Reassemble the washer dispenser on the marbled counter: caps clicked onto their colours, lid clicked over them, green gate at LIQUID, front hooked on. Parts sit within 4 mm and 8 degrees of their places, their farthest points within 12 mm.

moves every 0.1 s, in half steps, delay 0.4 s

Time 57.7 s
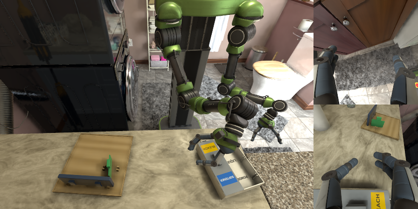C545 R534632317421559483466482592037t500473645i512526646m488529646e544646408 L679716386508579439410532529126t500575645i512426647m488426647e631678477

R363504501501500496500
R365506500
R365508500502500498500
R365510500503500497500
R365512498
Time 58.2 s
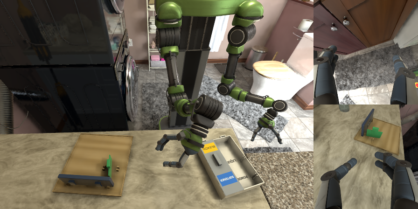C545 R504632316422561484467481592042t500470645i512529646m488529647e529650406 L679716386508579439410532529126t500575645i512426647m488426647e631678477

R369514499502502498500
R385514500502502498500
R406514500502500498500
R435510502
R457506501
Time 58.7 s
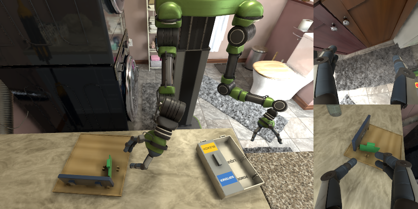C545 R474634315424563486466480592042t500470645i512529646m488529647e513651406 L679716386508579439410532529126t500575645i512426647m488426647e631678477

R480502502
hold
hold
hold
hold
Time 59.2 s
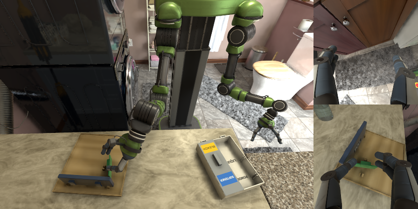C545 R455637315424564487466479592042t500470645i512529646m488529647e503650406 L678716386508579439410532529126t500575645i512426647m488426647e631678477

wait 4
R502498502
hold
hold
hold
R501504504
R501510504
R501518504
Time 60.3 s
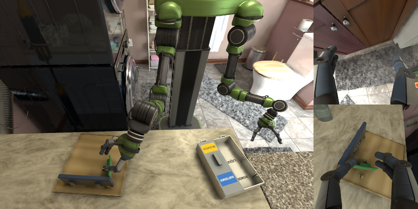C545 R454637315424564487466479592042t500470645i512529646m488529647e503650406 L679716386508579439410532529126t500575645i512426647m488426647e631678477

R499522504
R498524502
R498522502500500498500t500503500i500496500m500496500
R500518502t500504500i500495500m500495500
R500514502t500504500i500495500m500495500
R500508502t500504500i500495500m500495500
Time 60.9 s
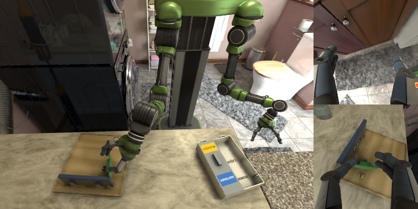C545 R454639315424564487466479592042t500470645i512529646m488529647e503651408 L679716386508579439410532529126t500575645i512426647m488426647e631678477

R500504502t500504500i500495500m500495500
Rt500504500i500495500m500495500
Rt500504500i500495500m500495500
R500500502t500499500i500495500m500501500
Ri500495500
